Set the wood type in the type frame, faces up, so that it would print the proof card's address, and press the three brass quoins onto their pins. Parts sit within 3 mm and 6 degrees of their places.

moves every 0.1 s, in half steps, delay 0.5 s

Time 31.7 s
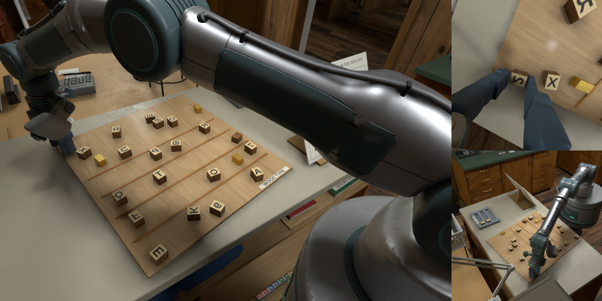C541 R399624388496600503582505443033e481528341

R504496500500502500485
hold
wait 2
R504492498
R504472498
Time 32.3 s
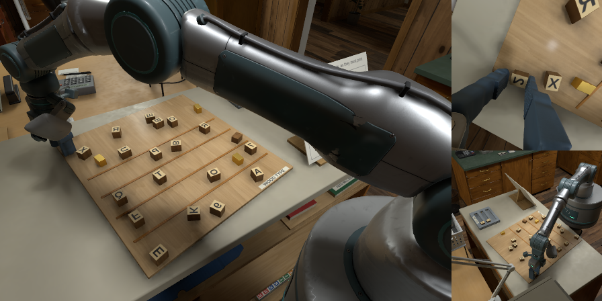C541 R399625388496600503582505443033e481529341

R506450500500502502500
R522442512498522502500
R542454524496546500500
R560468537494566500500
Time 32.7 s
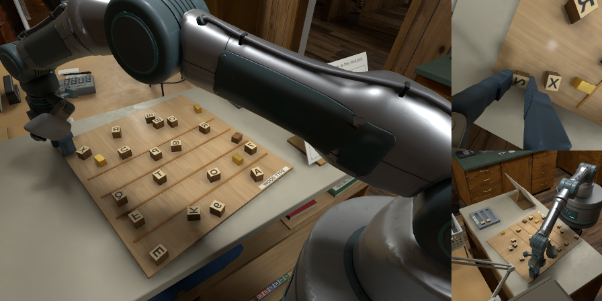C541 R399625388496600503582505442026e481529341

R568476543496578500500
R572480545496582498500
R572484545496584498500
R572488545496584498500
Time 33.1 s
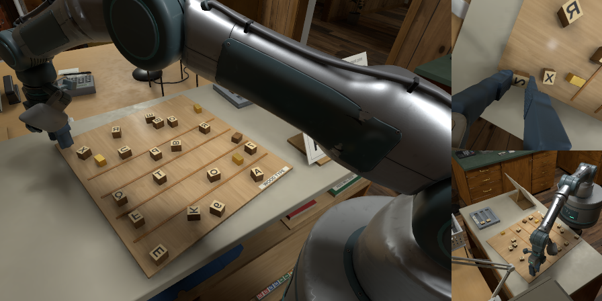C541 R401616389496600503575505435026e484520342

R572488545496584500500
R572490545496584500500
R572492545496584498500
R572494545496584498500
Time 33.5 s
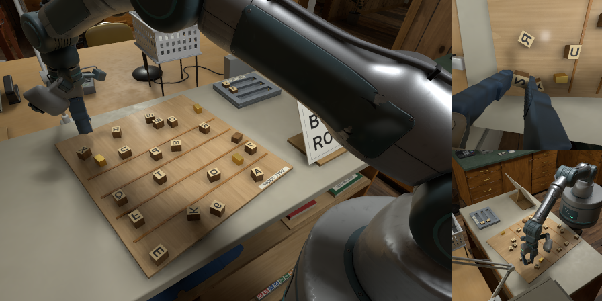C541 R414612398497600502531502405026e490511346

R570496543498584496500
R570496543498584496500
R568496543498582496500
R570496545498582498500
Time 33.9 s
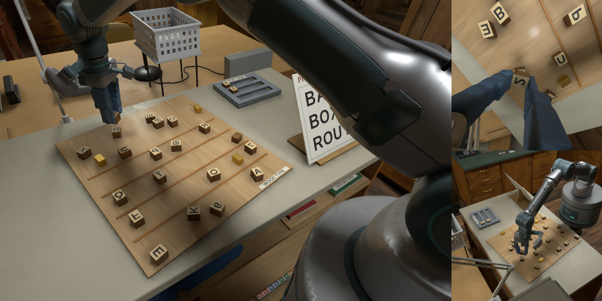C541 R428610407498600500472500404026e498505351

R570498543500584496500
R570498543500584496500
R568498543500584496500
R568500545500584496500
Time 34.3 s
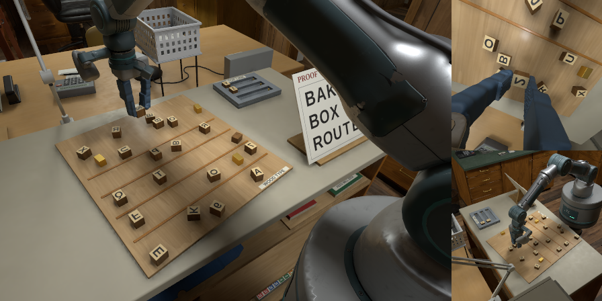C541 R442610416500600499423499436026e504502356

R568500543500584496500
R568502543500584494500
R566500541500582494500
R560502539500574494500
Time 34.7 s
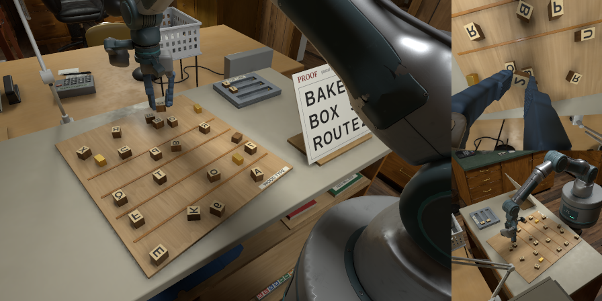C541 R456610425501600498401500490026e511501361

R554502533500566496500
R542504524502552496500
R530502516502538496500
R516500508500520498500
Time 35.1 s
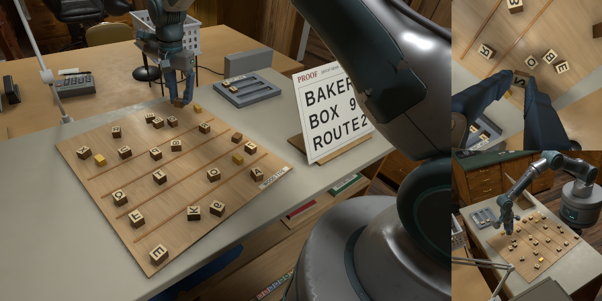C541 R469611434502600496412503547026e517502367

hold
hold
hold
hold
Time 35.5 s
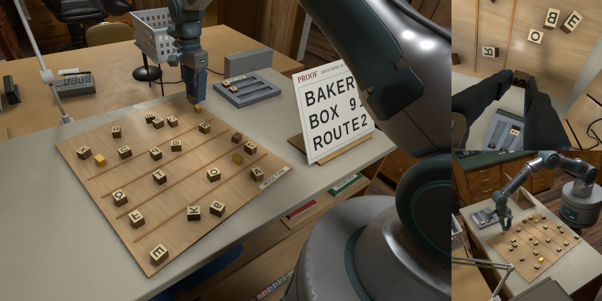C541 R479612441503600496440505580026e521503370

hold
hold
R498498494
R496498494
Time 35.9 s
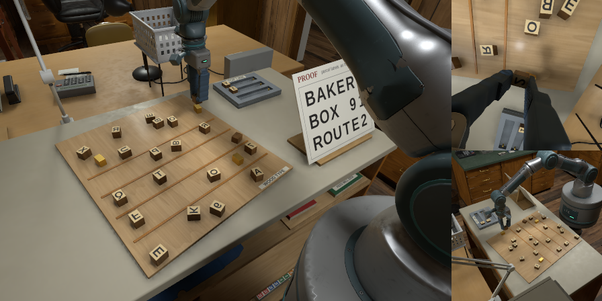C541 R481612442503600495444506583026e522503371

hold
hold
hold
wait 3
B500497500
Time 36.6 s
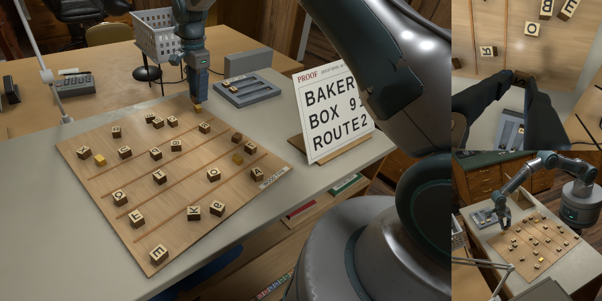C541 R480612441503600495444506583026e521503370

B498486500
R502496498 B494471500
B491457500
B490447500
B489440500
B488439500
B489442500
B491451500
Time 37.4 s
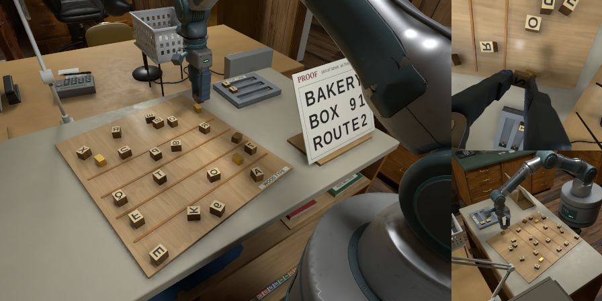C541 R486612445503600495444506583026e530503376

B493463500
B495478500
hold
hold
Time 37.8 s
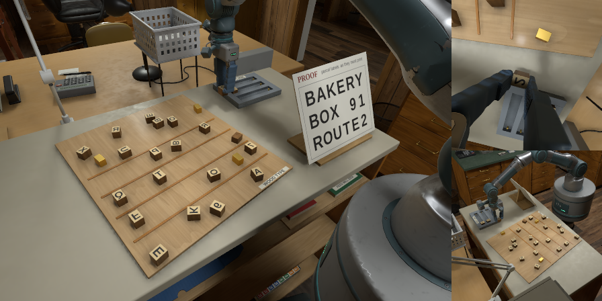C541 R506612460503600495444506583026e550503390

hold
hold
hold
hold
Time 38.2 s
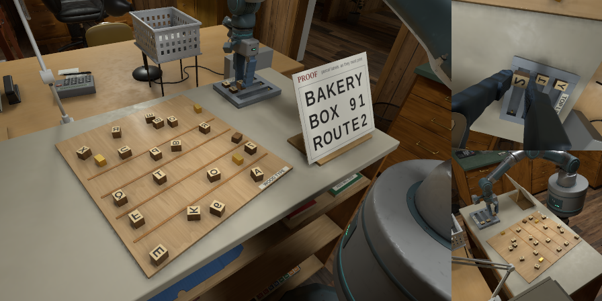C541 R517612467503600495444506583026e558503396

hold
R502510500502500502500
R506522504504500502500
R506526504504500502500
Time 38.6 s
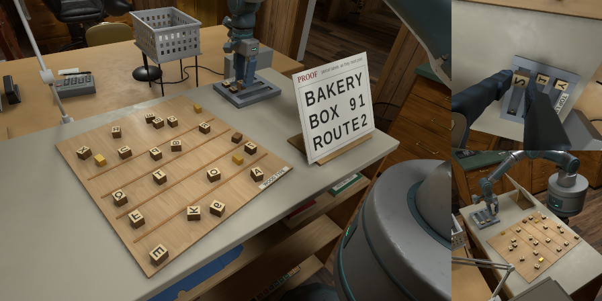C541 R517612467503600495444506583026e558503396

R504516502504500502500
hold
R502500498
hold
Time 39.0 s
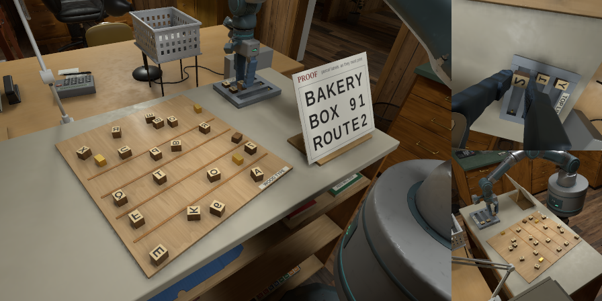C541 R517615467502600496444504583026e558504397

hold
hold
R500506496500502500500
R498514496
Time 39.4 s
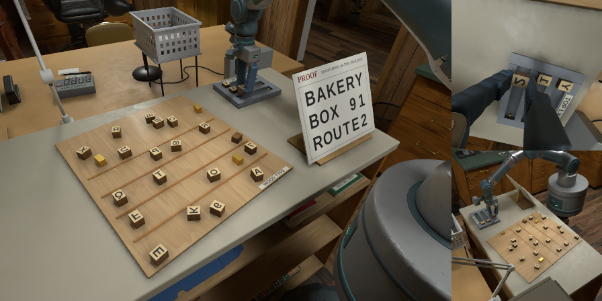C541 R518617468501600498444503583026e559504397

R498520498
R498518498
R500516496
R498512496
R496506494
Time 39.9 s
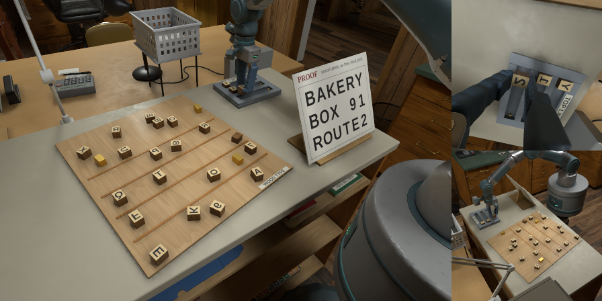C541 R518618468501600497445503583026e558506397

R496500494
R496498494
hold
hold
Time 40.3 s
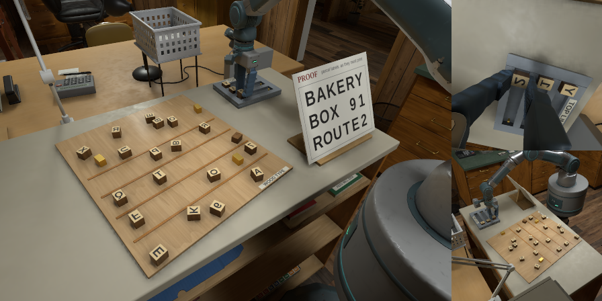C541 R517622468501600497445503583026e558508398

R500498498500500500510
R500498498500500500507
hold
hold
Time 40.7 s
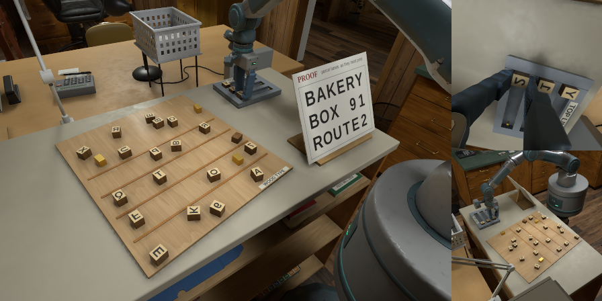C541 R517623468501600498445503583026e557508398

R500494498
R500474498
R494454494
R470448480502502500500
R440458461504506502500
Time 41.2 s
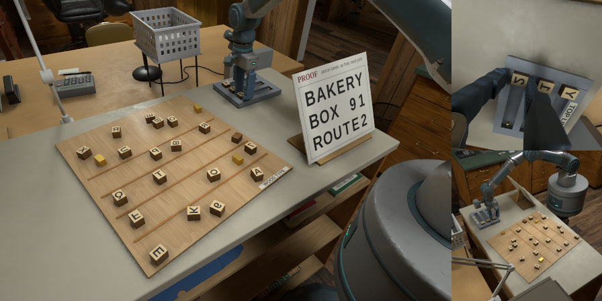C541 R517623468501600497445503583034e557508398

R411472445504508504500
R395478435506510506500
R389484429506510506500
R387486429506510506500
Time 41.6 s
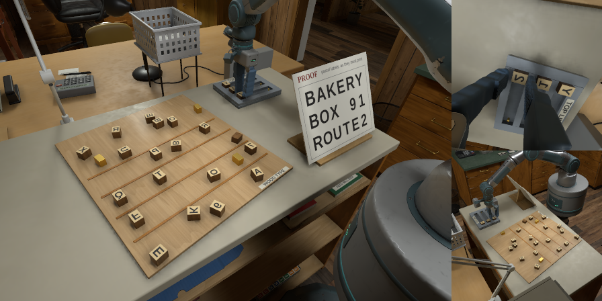C541 R516617467501600498445503583034e557504396

R387492429504512506500
R385496431504512506500
R385496431504512508500
R387498431504512508500
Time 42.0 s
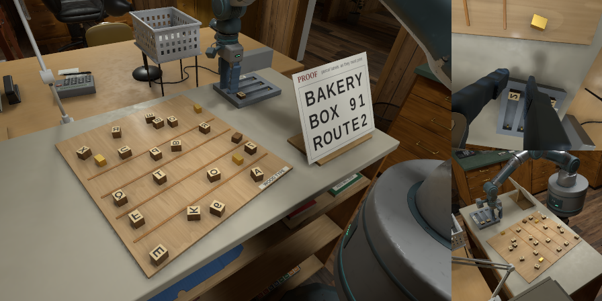C541 R497612457498600501450498587034e548501388

R387500429504512508500
R387502431504512508500
R387506431504512508500
R389508433504514508500
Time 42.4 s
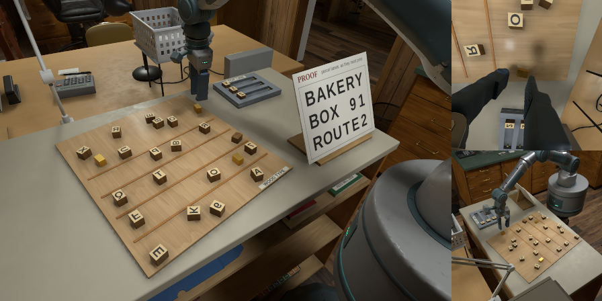C541 R474611443495600505457493590034e538503379

R399510437504514508500
R413512445502512508500
R434512459502508508500
R454510471502506506500
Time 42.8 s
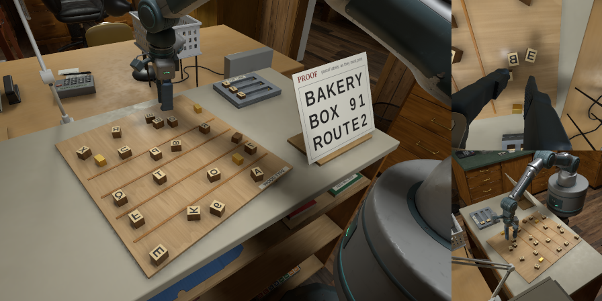C541 R450612429491599509466489593034e527511371

R476504486
hold
R504498500
hold
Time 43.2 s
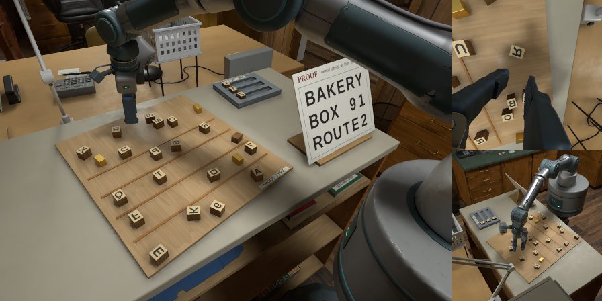C541 R430615417488599512475486596034e518524365

hold
hold
hold
hold
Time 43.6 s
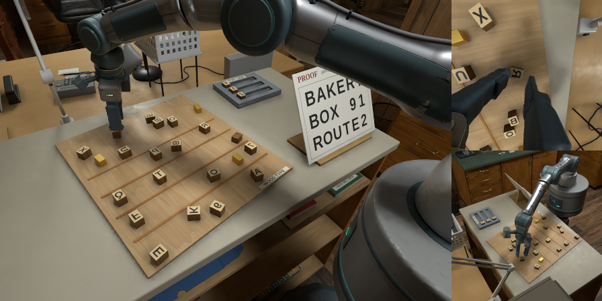C541 R425616415487598513477484596034e516527364

R508496502
hold
R508496502
hold
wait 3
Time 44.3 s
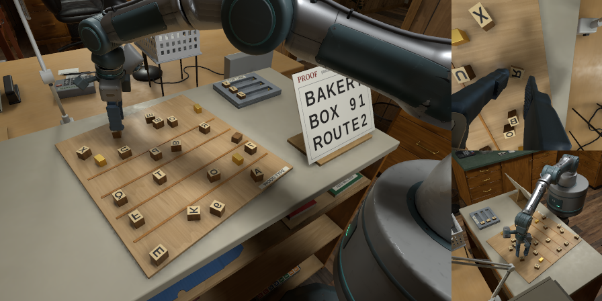C541 R426616415486598513477484596034e516526364

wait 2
R502508496500502500500
R502518494
R502526494
R504522496
R504516496
R504510496
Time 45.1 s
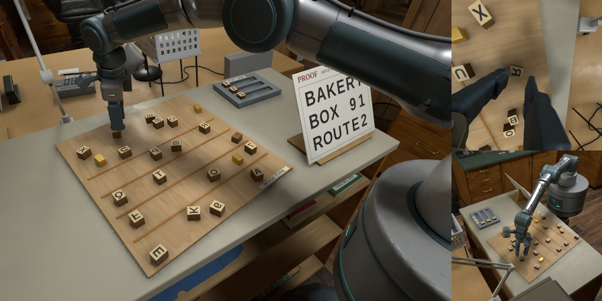C541 R426616415486598513477484596034e516527364

R504504496
hold
hold
R504496500
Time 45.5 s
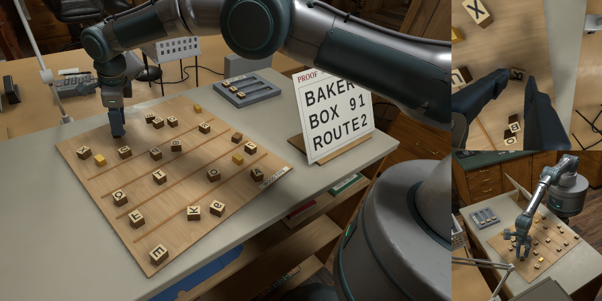C541 R426622414487598513478484596034e516529364

hold
R504496500500500500485
hold
hold
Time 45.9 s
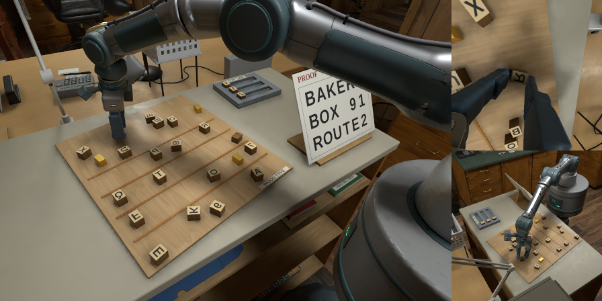C541 R426623414487598513478484596034e516529363

hold
hold
hold
R504484498
R504460498500500500490
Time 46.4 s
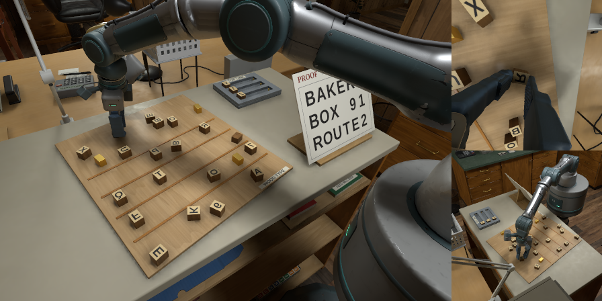C541 R426623414487598513478484596027e516530363

R518444512
R542450534500496500500
R569466559498492500500
R587476577498490500500
R597480587500488500500
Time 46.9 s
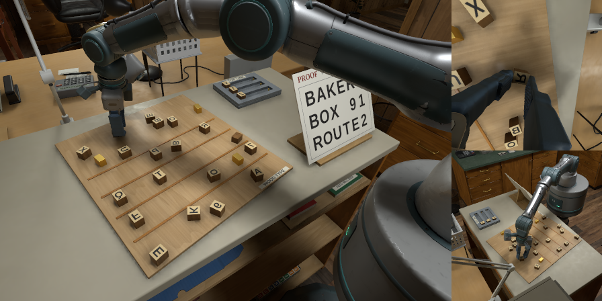C541 R426620414487598513478484596026e516528363

R599486589500488500500
R599488589500488500500
R599492589500490500500
R597492591502490500500
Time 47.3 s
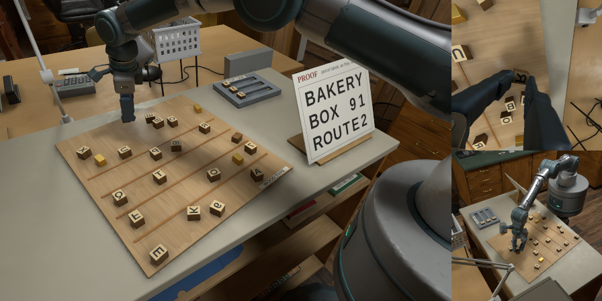C541 R437613424486598512474485595026e523516369

R597494589500490498500
R597494589500488498500
R599496589500488500500
R599498589502490500500
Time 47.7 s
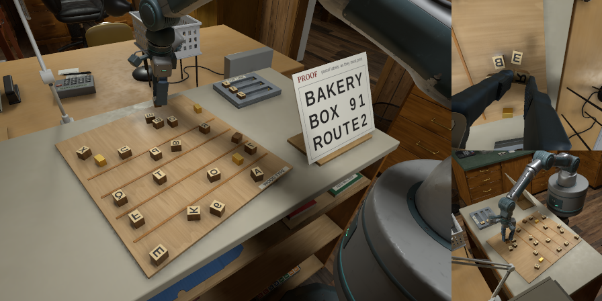C541 R456611442484598510466485593026e533508378

R597500587502490500500
R595502587502490500500
R597504589502490500500
R593504585502490500500
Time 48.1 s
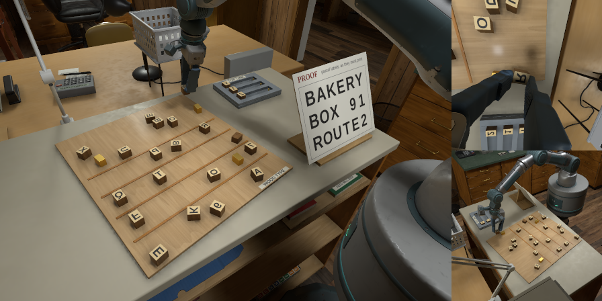C541 R476610461484598509458485590026e544507388

R583504575500490500500
R563510557500492500500
R540520534
R518520514502498500500
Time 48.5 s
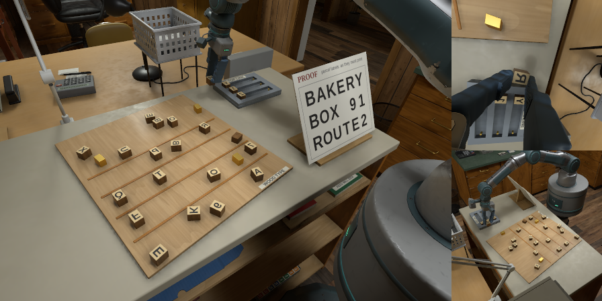C541 R496611479483598508452485586026e554511398

hold
hold
hold
hold
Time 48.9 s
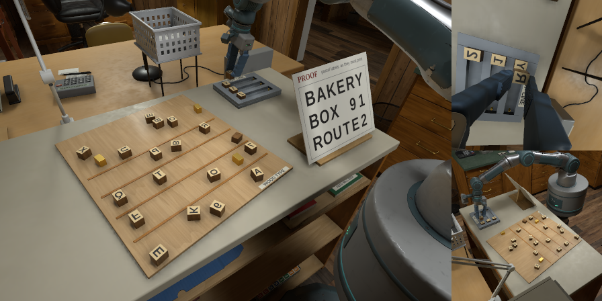C541 R509614491483598506447485584026e561520405

hold
hold
hold
R498496494
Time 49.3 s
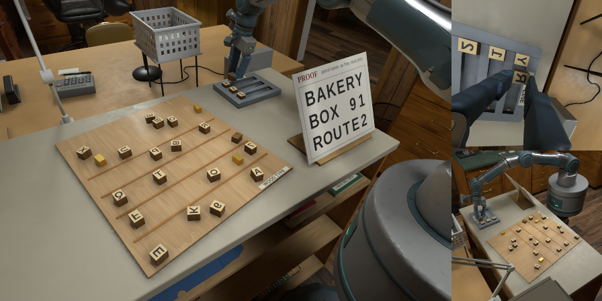C541 R510615492483598507447485583026e561520406

hold
R498496494
hold
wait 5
R502502494504500502500
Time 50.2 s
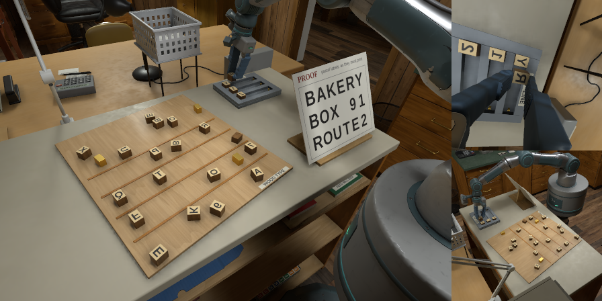C541 R509615492483598507447485583026e561520405

R502508494506500504500
R502510494
R500510496
R500514496
R500514496
R500516496
R498516496
R496510494
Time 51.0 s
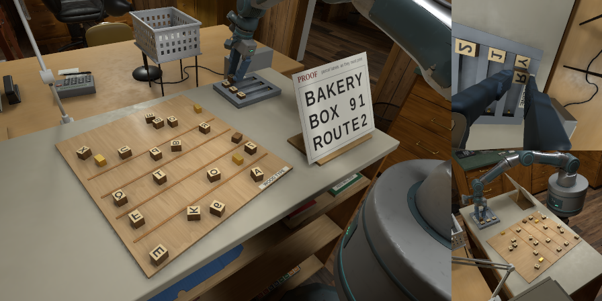C541 R510617491481598510447481583026e561518405

R496502494
hold
hold
hold
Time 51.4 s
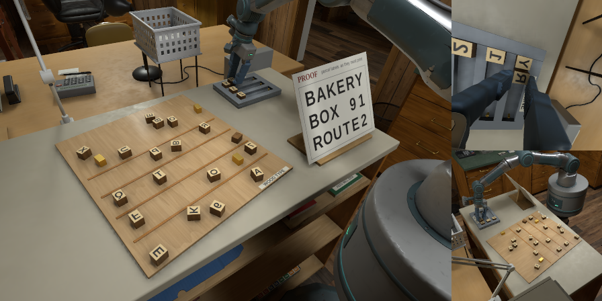C541 R509621491481598510447481583026e561520405

R500496496502500500510
R500496496502500500507
hold
hold
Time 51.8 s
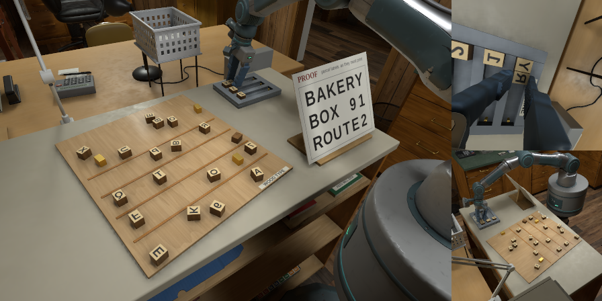C541 R509622491481598509447482583026e560521405

R500488496
R500466498
R496454482502486498500
R493460452506466496500
R485476420510444492500
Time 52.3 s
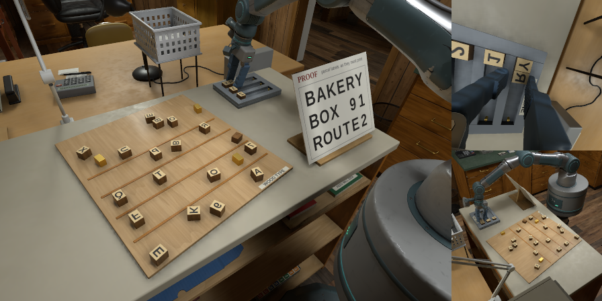C541 R509622491481598510447481583033e560520405

R481482400514428490500
R479486390514420490500
R479490388512418490500
R481492390512418488500
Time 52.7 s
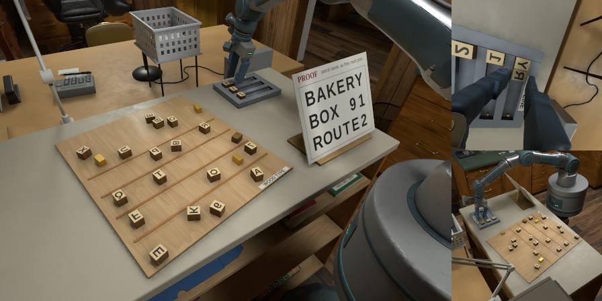C541 R508616489481598510442481579033e560513402

R481492390512416488500
R479492390512416490500
R479494392510418490500
R481496394510418490500
